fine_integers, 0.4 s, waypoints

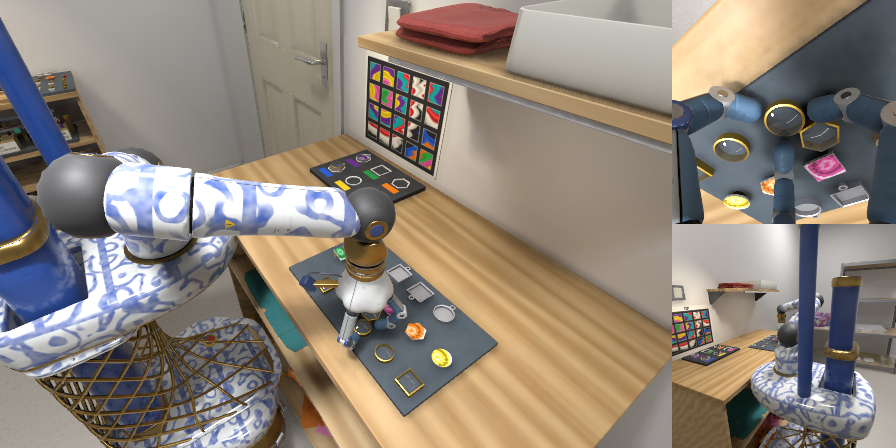R 304 -434 14, -1 0 -100, 90 43 -1, 41, tips 0 -28 133, 25 14 133, -25 14 133. Base. Camera 66 -732 556, 42 66 -63, 84 -55 -2
30386,-43390,1371,-16786,-26531,108,4053,0,-2792,13261,2450,1443,13256,-2457,1431,13267,0,0,0

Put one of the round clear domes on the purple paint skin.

30356,-43353,1320,-16789,-26547,116,2249,0,-1692,13261,1450,843,13256,-1457,831,13267,1,-1,0
